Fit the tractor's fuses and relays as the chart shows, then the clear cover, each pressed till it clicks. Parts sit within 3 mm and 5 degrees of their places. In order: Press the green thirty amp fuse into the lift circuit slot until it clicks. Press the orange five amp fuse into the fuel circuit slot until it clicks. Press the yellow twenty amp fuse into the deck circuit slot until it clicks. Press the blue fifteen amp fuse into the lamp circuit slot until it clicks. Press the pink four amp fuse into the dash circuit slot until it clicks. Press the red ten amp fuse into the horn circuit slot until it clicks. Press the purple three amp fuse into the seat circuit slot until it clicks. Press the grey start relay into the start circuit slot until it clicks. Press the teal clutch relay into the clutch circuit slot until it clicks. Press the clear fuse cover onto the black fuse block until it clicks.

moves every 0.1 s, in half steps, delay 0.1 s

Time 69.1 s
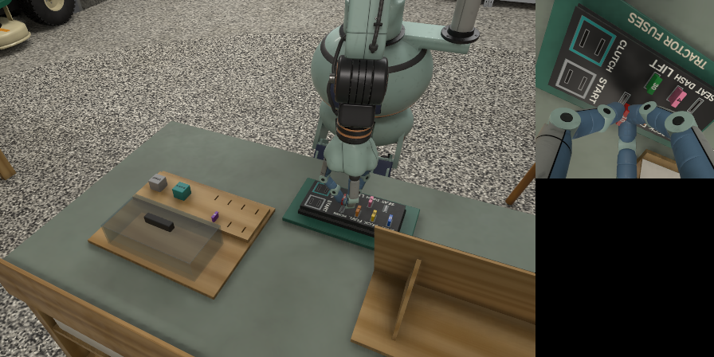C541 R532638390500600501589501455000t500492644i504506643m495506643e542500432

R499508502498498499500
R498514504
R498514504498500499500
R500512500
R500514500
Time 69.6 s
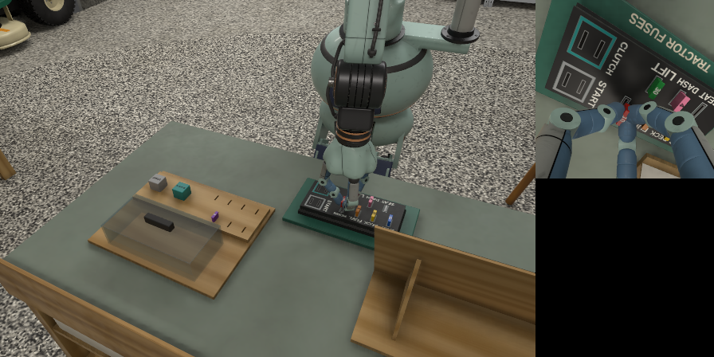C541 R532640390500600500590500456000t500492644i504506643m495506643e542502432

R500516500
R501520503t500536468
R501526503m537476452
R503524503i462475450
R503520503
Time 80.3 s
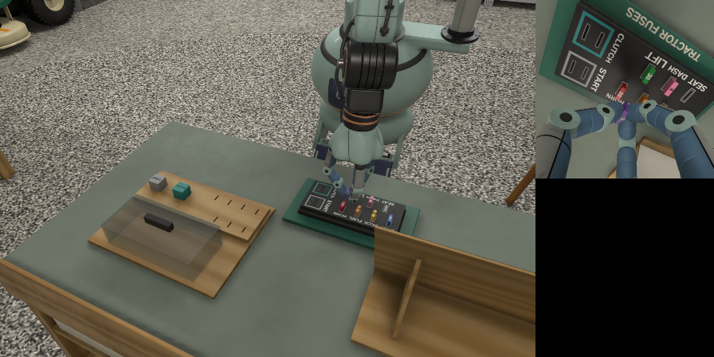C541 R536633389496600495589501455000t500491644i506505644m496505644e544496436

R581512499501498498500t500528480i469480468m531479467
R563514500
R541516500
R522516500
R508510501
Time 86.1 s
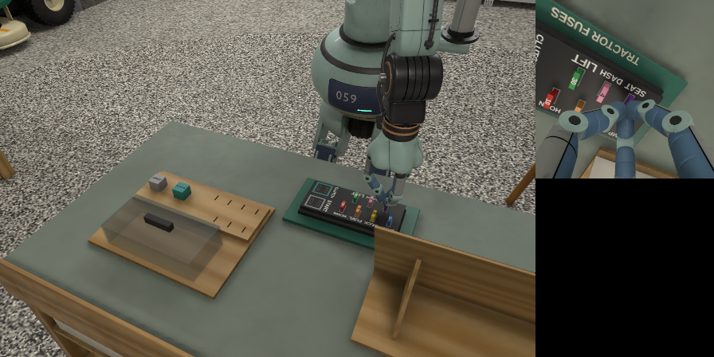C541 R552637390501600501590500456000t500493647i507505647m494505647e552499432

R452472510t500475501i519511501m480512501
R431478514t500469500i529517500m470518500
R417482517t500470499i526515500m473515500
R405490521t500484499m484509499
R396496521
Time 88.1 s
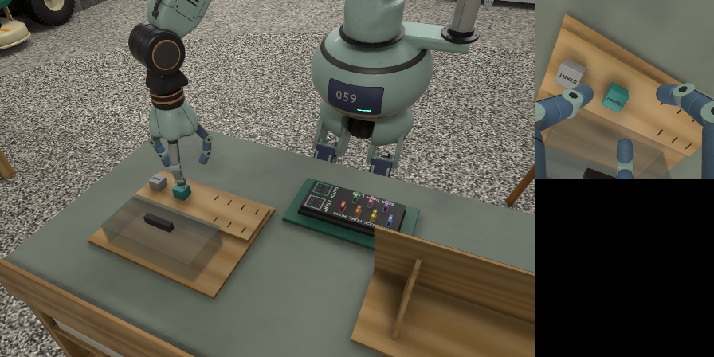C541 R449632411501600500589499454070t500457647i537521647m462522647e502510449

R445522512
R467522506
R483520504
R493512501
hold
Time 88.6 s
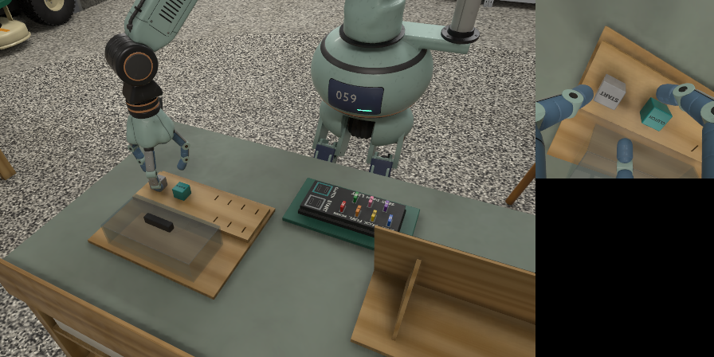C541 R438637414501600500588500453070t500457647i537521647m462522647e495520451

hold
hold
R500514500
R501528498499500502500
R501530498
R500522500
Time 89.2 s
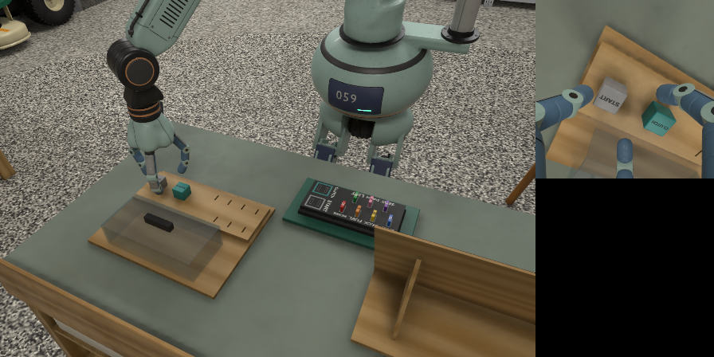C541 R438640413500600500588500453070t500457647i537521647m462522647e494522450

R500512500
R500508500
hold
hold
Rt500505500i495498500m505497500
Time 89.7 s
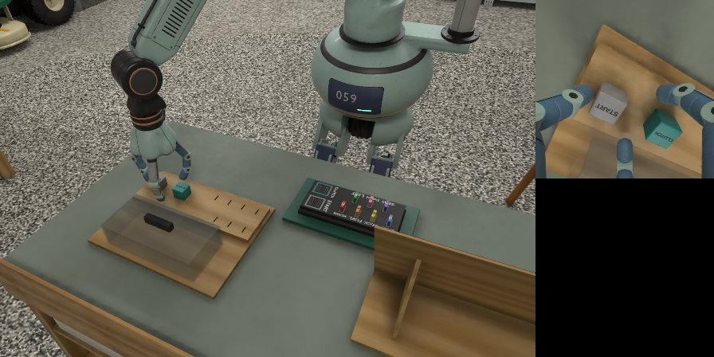C541 R438644413500600500588500453070t500457647i537521647m462522647e493524449

hold
Rt500505500i495497500
Rt500506500i495497500m505497500
Rt500501500i495497500m505497500
Ri495497500m505497500
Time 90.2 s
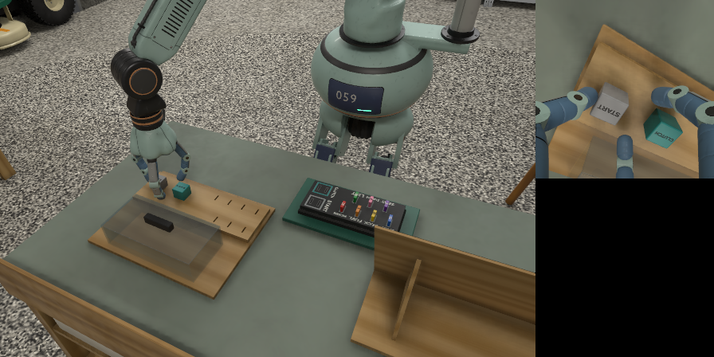C541 R438644413499600500588500453059t500463647i532518647m467519647e493524450

Ri495497500m505497500
Ri495497500m505497500
Ri495497500m505497500
Ri495497500m505497500
Ri495497500m505497500
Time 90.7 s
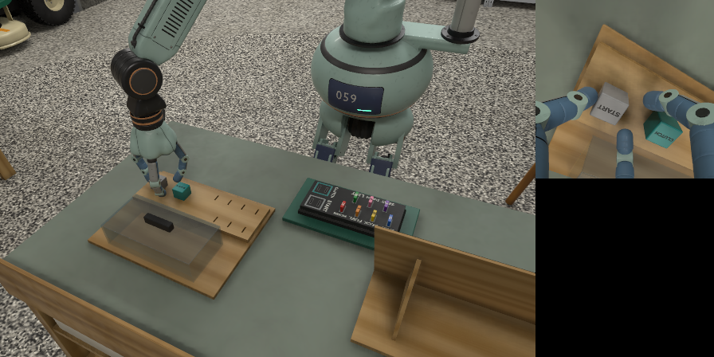C541 R438644413499600500588500453048t500462647i524514647m475514647e493524449

Ri495497500m505497500
Ri495497500m505497500
Ri495497500m505497500
Ri495497500m505497500
Ri495497499m505497499
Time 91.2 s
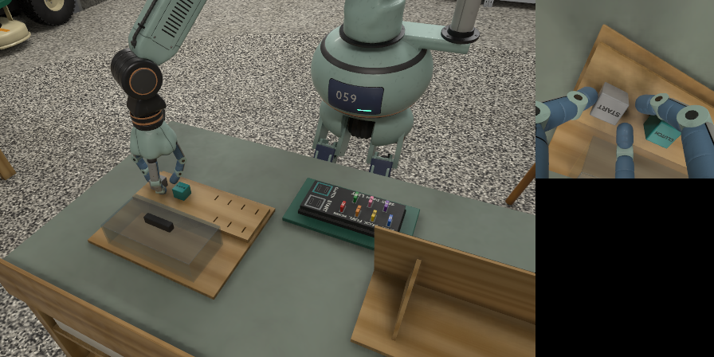C541 R438644413499600500588500453035t500462647i516510647m483510647e493524450

Ri494497499m505497499
Ri495497500m505497500
Ri496497500
Ri496497500m504497500
Ri495497500m505497500
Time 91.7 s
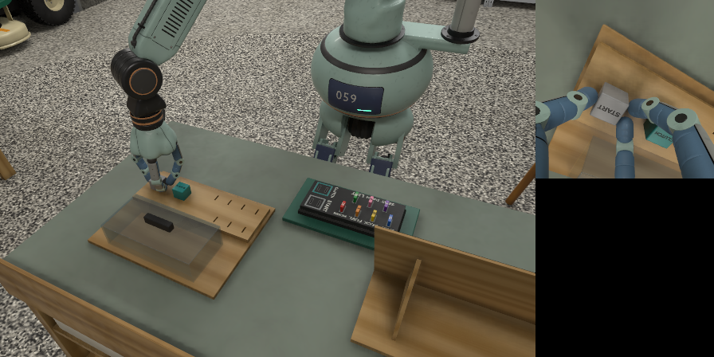C541 R438644413499600500588500453026t500462647i510506647m489506647e493524450

Ri495497500m505497500
Rm505497500
Rt500520494i479488484m520488484
Rt500537483i463479460m536479460
Rt500547471i457476438m542476439
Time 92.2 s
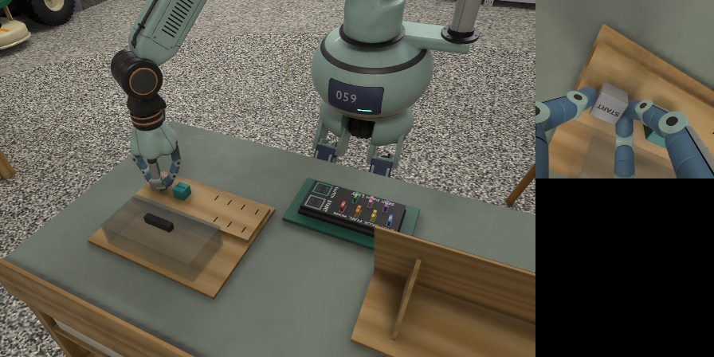C541 R438644413499600500588500453017t500463647i506503647m494503647e493524449

Rt500546472i458477441m541477442
Rt500546473i458476441m542476442
hold
hold
R500490500
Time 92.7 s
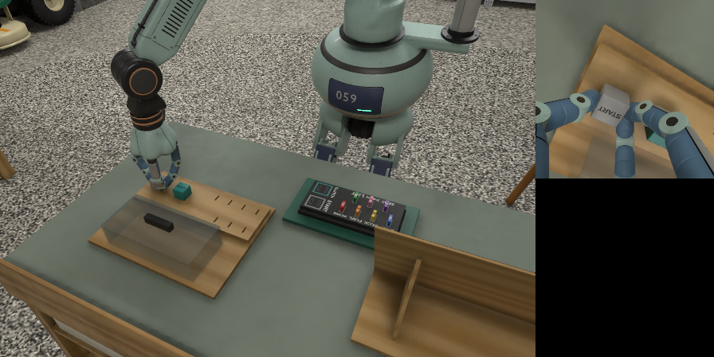C541 R438644413499600500588500453014t500466645i504503646m496503645e493524449

R500478500
R503470499
R510464498
R532466492
R554470486
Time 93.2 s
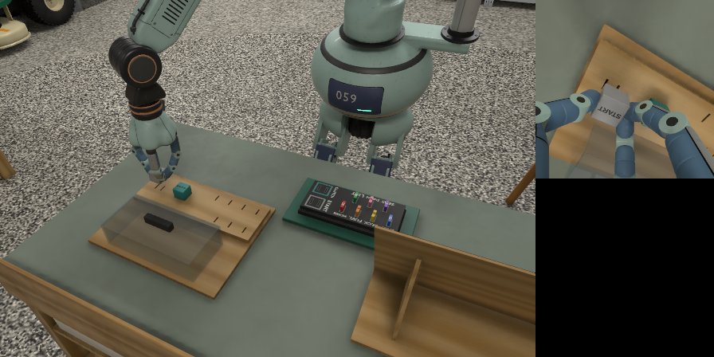C541 R440637413499600500588500453014t500466645i504503646m496503645e495519450

R575480482501498498500
R587486478
R601492475
R607498473
R611500473501498498500
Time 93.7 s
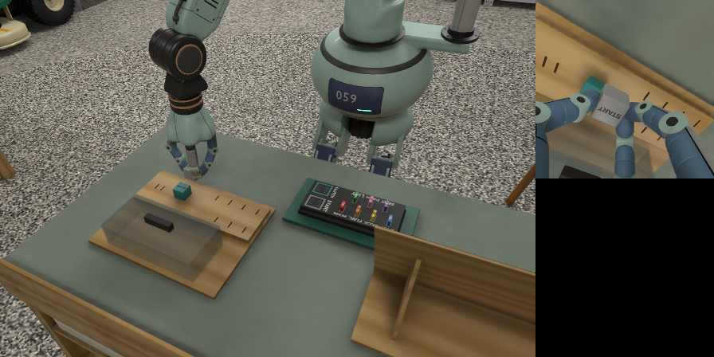C541 R463633408500600500589500454014t500466645i504503646m496503645e506508448

R609500474
R609500472499500497500
R612500471
R614500472
R611500473501498498500
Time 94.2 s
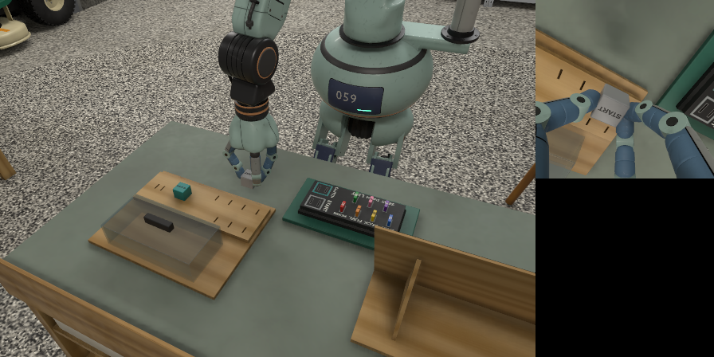C541 R493633400500600500589500454014t500466645i504503646m496503645e521500443

R601502475
R594502477500498496500
R576504480
R558508485
R541512491
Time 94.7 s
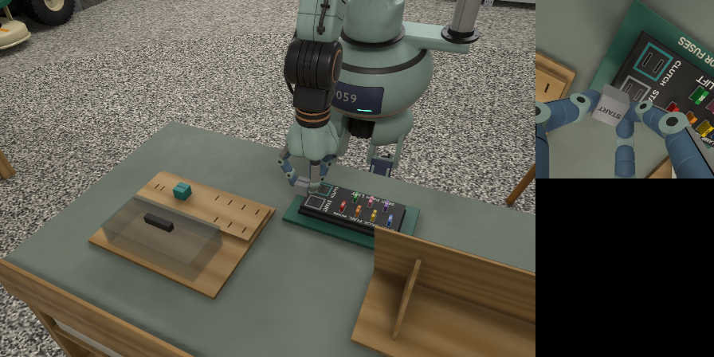C541 R519634394502600500590499456014t500466645i504503646m496503645e535497438

R526512494
hold
R503502499
hold
hold
R500506500501502498500
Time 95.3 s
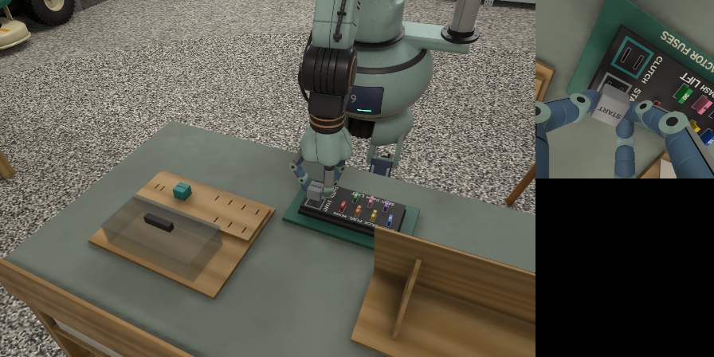C541 R522635394502600500590498456014t500466645i504503646m496503645e536498436

R502512501503502499500
R500514500
R500512500
R499512502
R501512503
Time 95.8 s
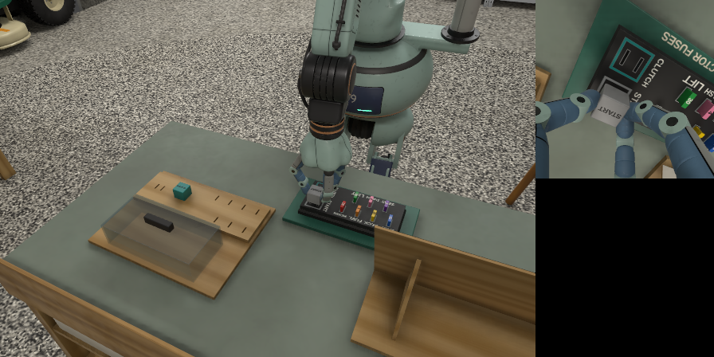C541 R522638394503600501589498455014t500466645i504503646m496503645e536500435

R501516503
R501520503
R501526503t500544474
R503530503
hold
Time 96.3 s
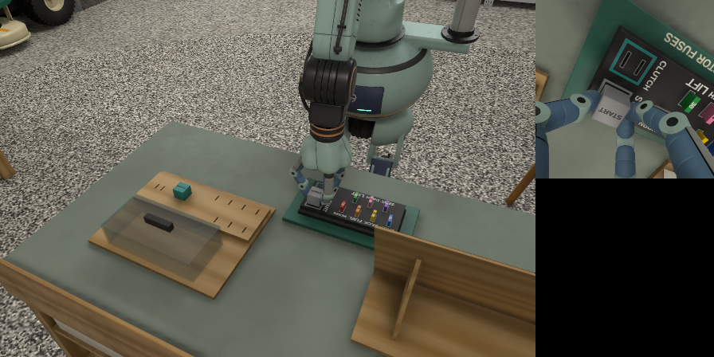C541 R522640394502600501589499455014t500467645i504503646m496503645e535501434

Ri458475441
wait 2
R501514503t500540479i460476450m539477451
R502506501t500535484i464478459m536479460
R500502500t500530488i468481468m531481469
R501500498t500521493i476486480m523486481
Rt500507498i491495494m509495494
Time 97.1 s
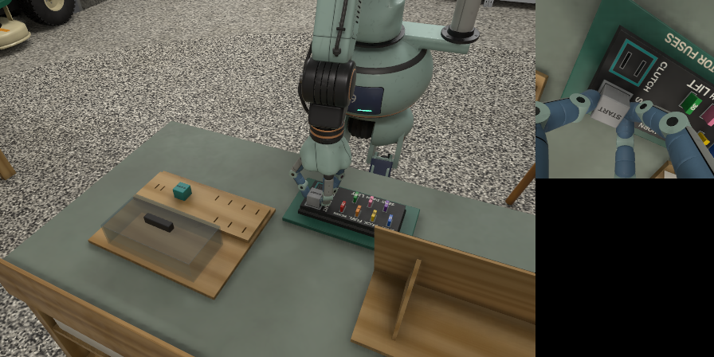C541 R522640394502600501589499455014t500466645i504503646m495503646e535502434

Rt500499500i500501500m500501500
Rt500498500i502501500m498501500
Rt500497500i503502500m497502500
R500500500t500483501i523513500m477513500
Rt500475500i529516500m471516500
Rt500484501i525514500m475514500
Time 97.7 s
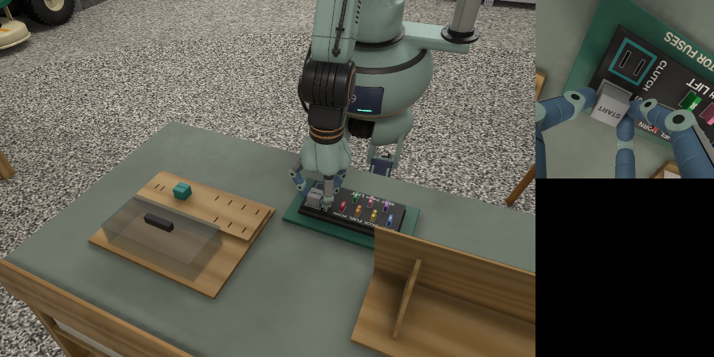C541 R522640394502600501589498455031t500458646i512508647m488508647e535502434

Rt500499500
Rt500508501
Rt500510500
Rt500510500m499500500
Rt500508500
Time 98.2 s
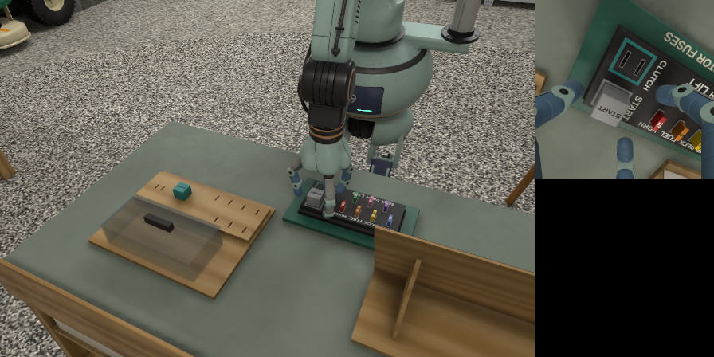C541 R522640394503600501589498455074t500451647i537521647m463522647e535502434

Rt500505500
hold
R500494500
R500484500
R500476500
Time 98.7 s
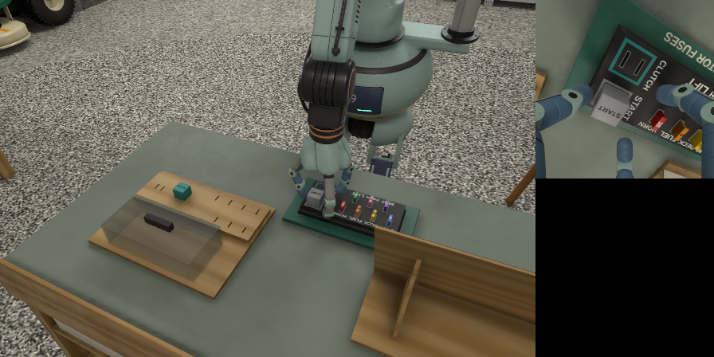C541 R522640394503600501589498455070t500457647i537522647m463521647e535501434

R500472500
R499472502
R495472502
R479472504
R460472507
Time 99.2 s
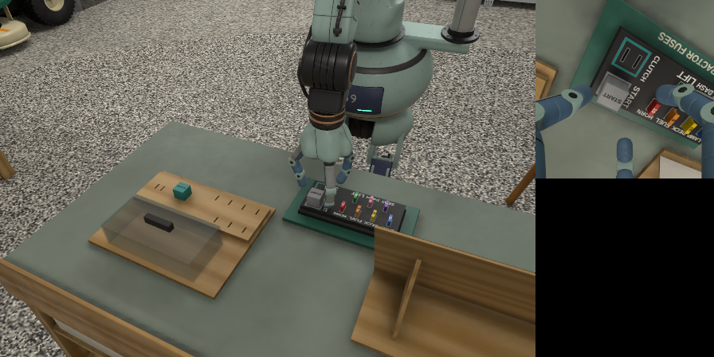C541 R522633394502600501589498455070t500457647i537522647m463521647e536497438

R437476511
R423484513499502502500
R412490518
R406494517
R402498517
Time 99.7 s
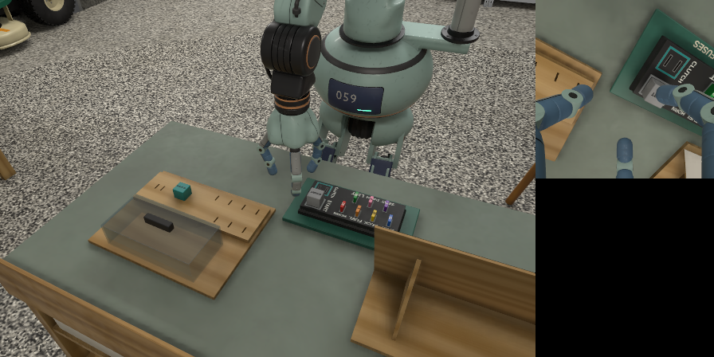C541 R505627397502600500589498454070t500457647i537522647m463521647e530495443

R402500517
R403502520501500503500
R404504518
R402508517498500504500
R406514517
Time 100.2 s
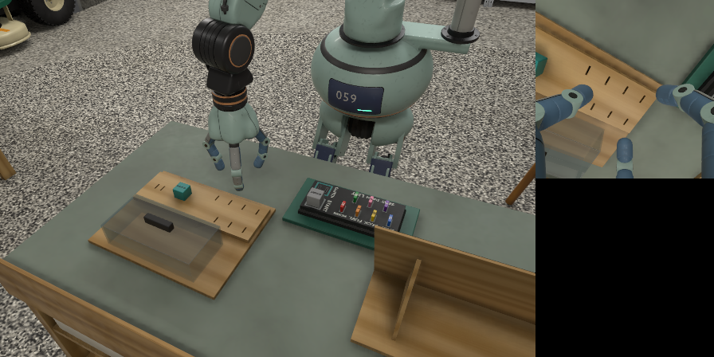C541 R478627401502600501589499454070t500457647i537522647m463521647e517501445

R412522518
R420528514
R439530511
R458530508
R476526505
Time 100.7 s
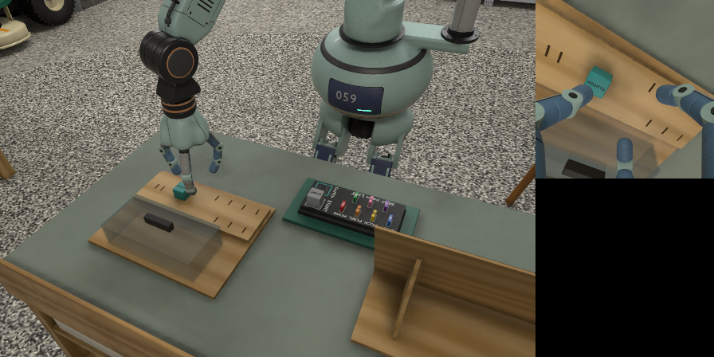C541 R455634405501600500589499454070t500457647i537522647m463521647e503513446

R488520502
R496512500
R500504500499500502500
hold
hold
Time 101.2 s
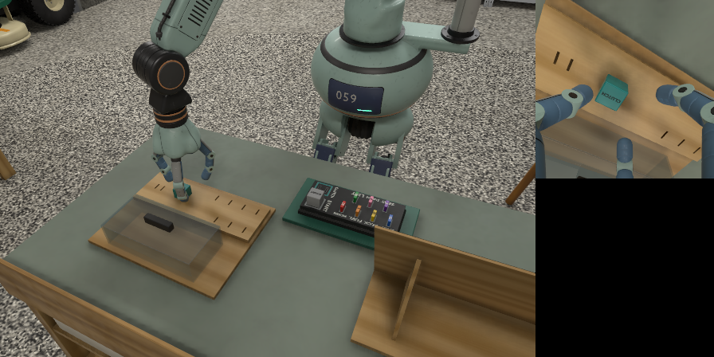C541 R453638406500600500589500454070t500457647i537522647m463521647e502515446

R500512500
R501524498502502501500
R501526498
R501520498
R500514500
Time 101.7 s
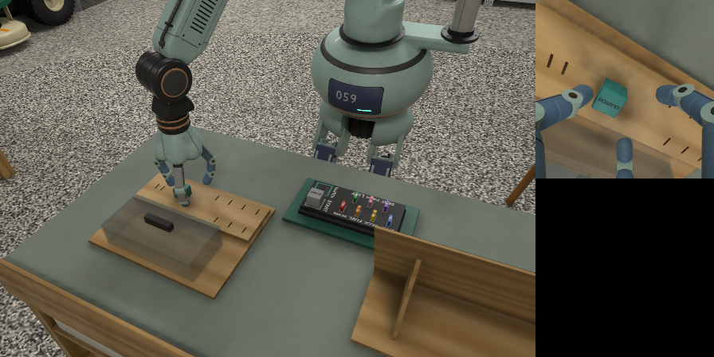C541 R453642406500600501589500453070t500457647i537522647m463521647e501518445

hold
R500502500
Rt500505500i496497500m504498500
hold
Rt500505500i495497500m504497500
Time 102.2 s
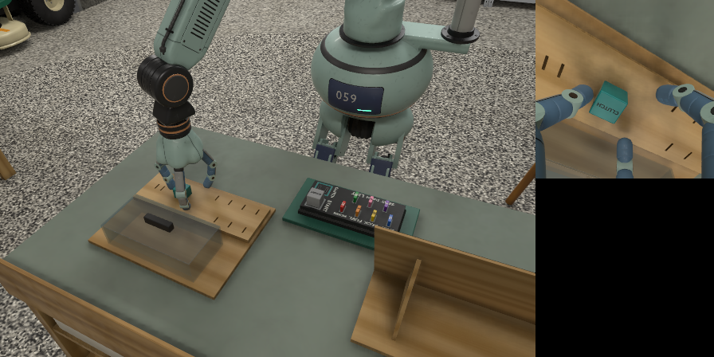C541 R453643406500600501589500453068t500458647i536521647m464521647e501519444

Rt500505500i495497500m504497500
Rt500501500i495497500m504497500
Rt500499500i495497500m505498500
Ri495497500m505498500
Ri495497500m505498500
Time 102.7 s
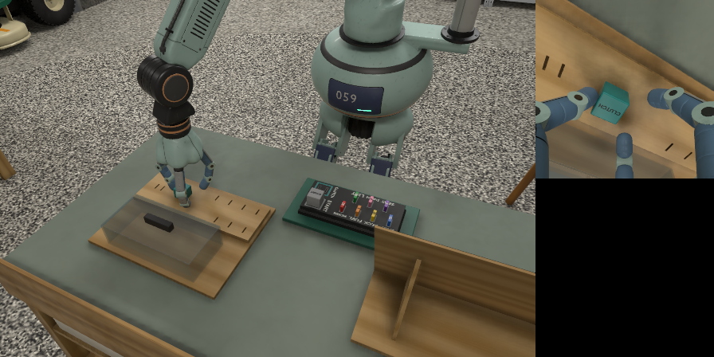C541 R453643406500600501589500453054t500461647i528516647m471517647e501519444

Ri495497500m504497500
Ri495497500m504497500
Ri495497500m504497500
Ri495497500m505498500
Ri495497500m505498500
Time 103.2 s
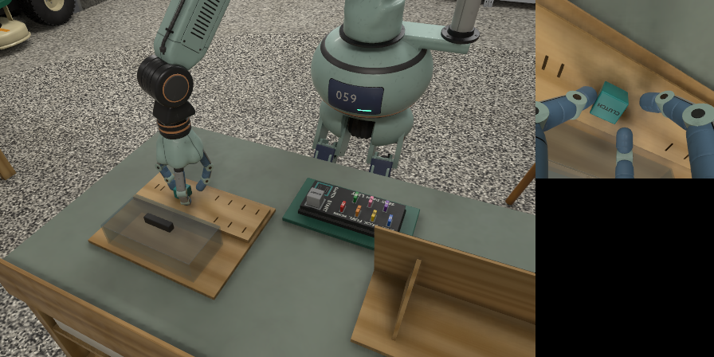C541 R453643406500600501589500453045t500461647i521512647m477513647e501519444

Ri495497500m505498500
Ri495497500m504497500
Ri495497500m504497500
Ri494497500m505497500
Ri494497500m505497500
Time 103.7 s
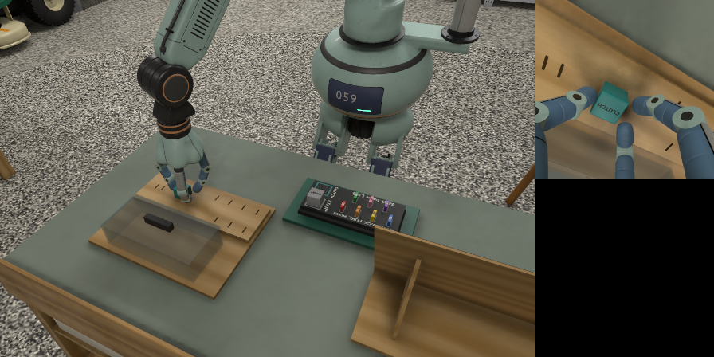C541 R453643406500600500589500453033t500461647i514508647m484509647e501519444

Ri494497500m505497500
Ri494497500m505497500
Ri494496499m505497500
Ri496497499m505497500
Rm505497499
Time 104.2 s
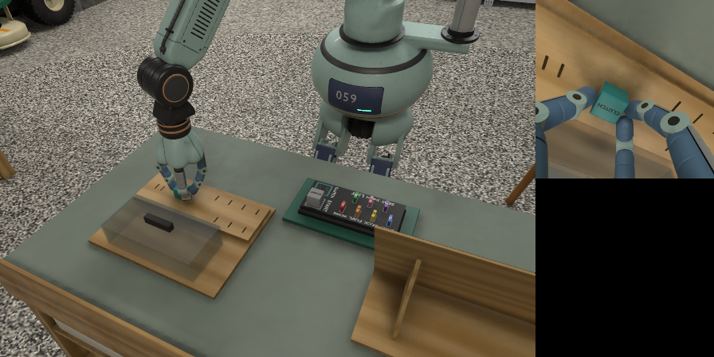C541 R453643406500600500589500453022t500461647i506504648m490506647e501519444

Rt500502499i497498498m502499498
Rt500521494i477487482m522488483
Rt500538483i461478458m537479460
Rt500546473i456475437m543476442
Rt500545473i457476438m542477443
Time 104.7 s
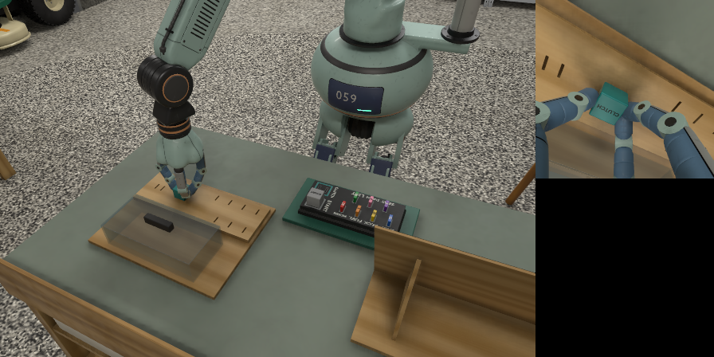C541 R453644406500600501589500453015t500464646i504502646m494502645e501519444

Rm542477444
hold
Rt500543475i457474438
hold
R500492500
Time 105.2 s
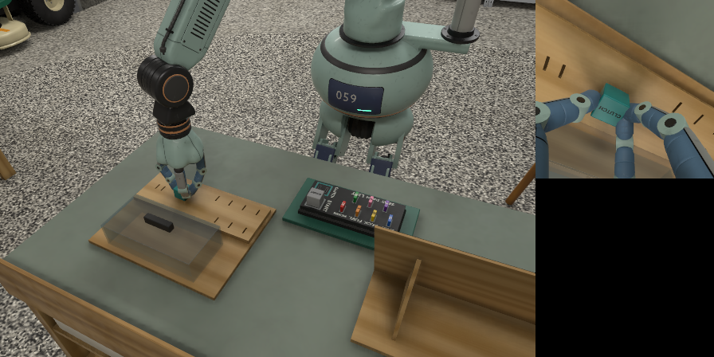C541 R453644406500600501589500453014t500466645i503503646m494503645e501519444

R500482500
R502472501
R506464500
R524460499
R544462499
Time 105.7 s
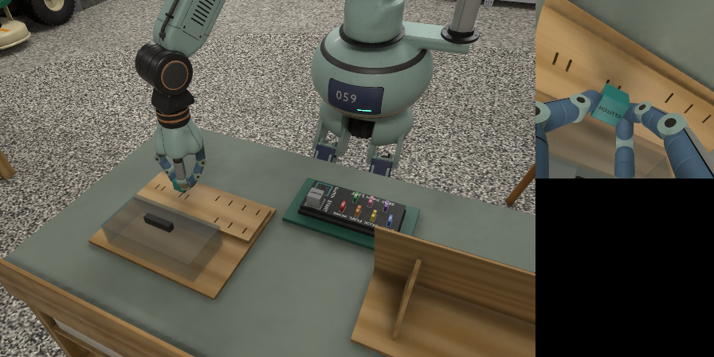C541 R454637406500600500588500453014t500466645i503503646m494503645e502515446

R564466497
R580472496
R593480496499498497500
R601486497
R606492496
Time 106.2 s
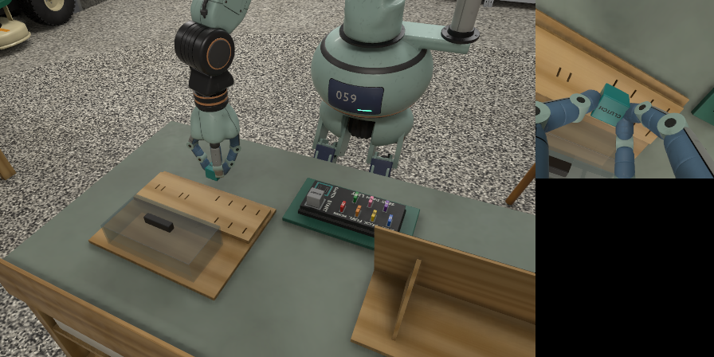C541 R474629405500600500589500454014t500466645i503503646m494503645e513502446

R606496495501500498500
R606500495
R604500496
R604500496499498497500
R604502496
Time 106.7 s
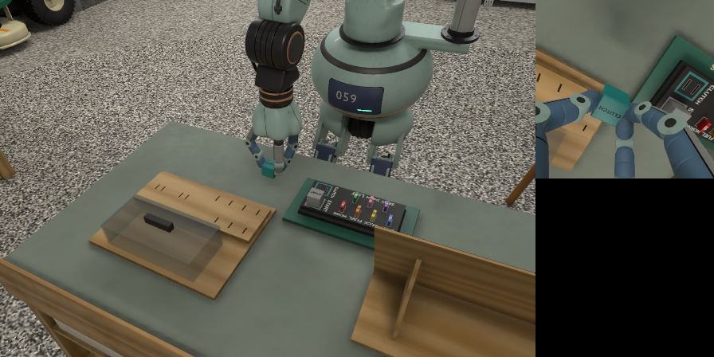C541 R503629404500600500589500454014t500466645i503503646m494503645e527494445

R601504497502500496500
R591508495
R569516496
R542524498
R520526500
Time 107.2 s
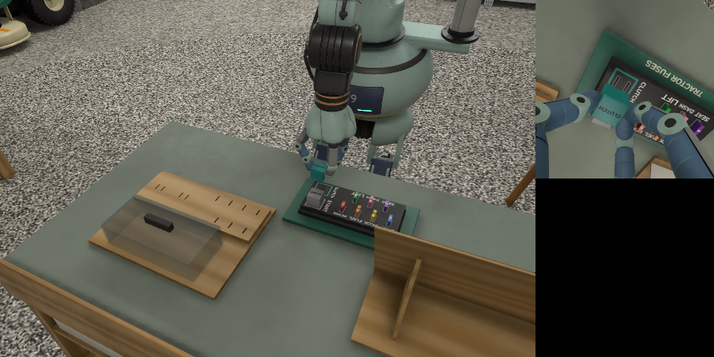C541 R526631404501600501589499455014t500466645i503503646m494503645e538491443

R507524499
R500514500
hold
R498500499498500499500
hold
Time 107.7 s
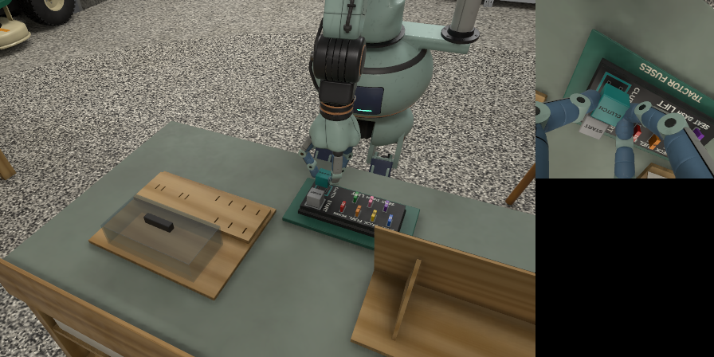C541 R527635403502600500589498455014t500466645i503503646m494503645e538494440

hold
R499506502503498499500
R499512502503496499500
R500514500
R500512500
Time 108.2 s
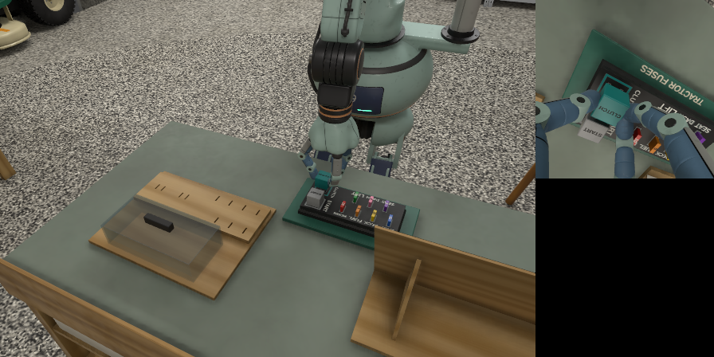C541 R527637404503600501590498456014t500466645i503503646m494503645e538495439

R500512500
R501512503
R501516503
R501520503501500498500
R503526503
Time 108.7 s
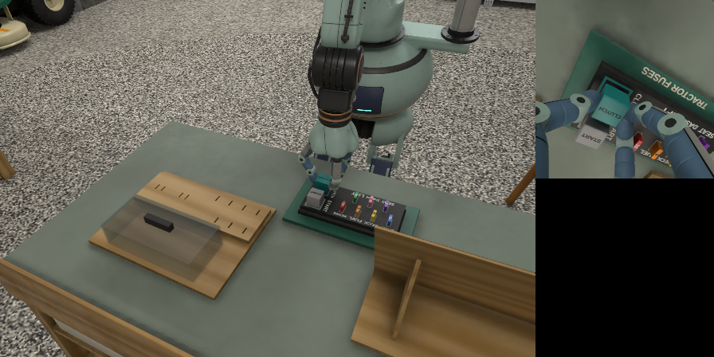C541 R527639404502600501590498456014t500467645i503503646m495503645e537497437

R502530505
hold
R501520503
Rm542475444
hold
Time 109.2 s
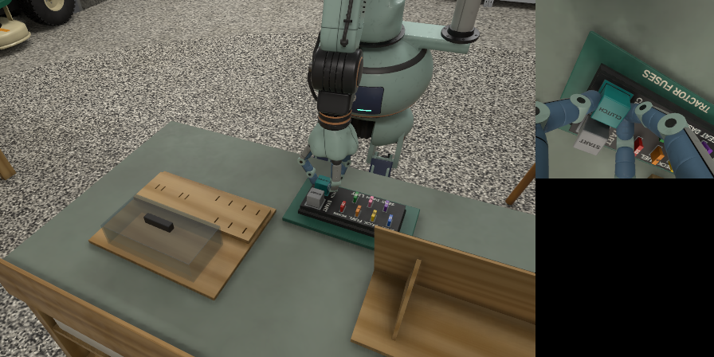C541 R527640404502600501590498456014t500467644i503503646m495504645e537498436

R502518501t500540478i458474442m541476448
R502512501t500535483i460475452m538477457
R501506498t500530487i464478462m534480466
R501502498t500525491i469481470m529483474
R501500498t500517495i478486482m521488485
Rt500506499i491495495m508496496
Rt500500499i500501500m500501500
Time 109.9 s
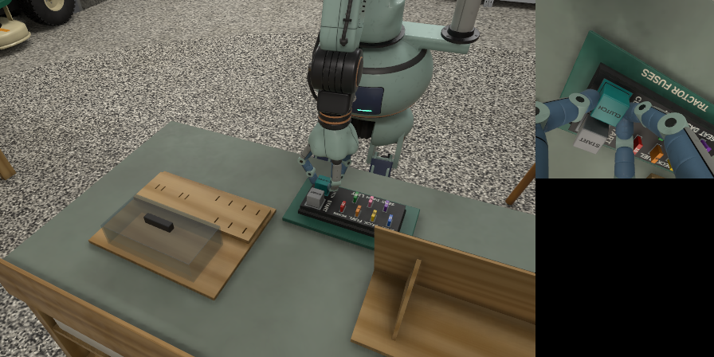C541 R527640404503600501590498456016t500465645i504503647m494503646e537498437

Rt500498499i502502499m498502499
Rt500497499i503502499m497502499
R500500500t500483501i523512499m477513500
Rt500476501i531517500m472516501
Rt500485501
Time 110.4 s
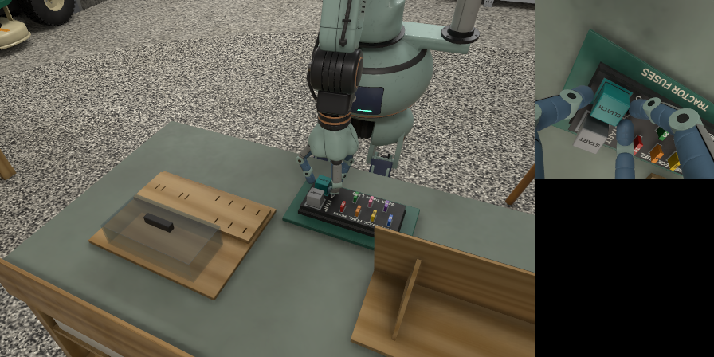C541 R527640404503600501590498456043t500453646i516510647m481511646e537498437

Rt500499501i515508500m487507500
Rt500508501
Rt500510500
Rt500509500
Rt500507500
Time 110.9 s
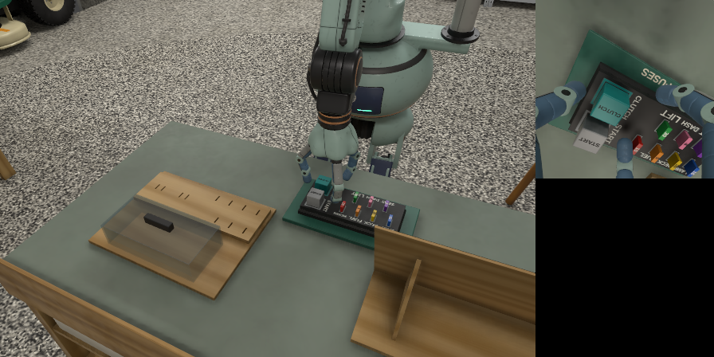C541 R527640404503600501590498456073t500451647i537521647m463521646e537498437

hold
hold
R500492500t500501500
R500484500
R500478500
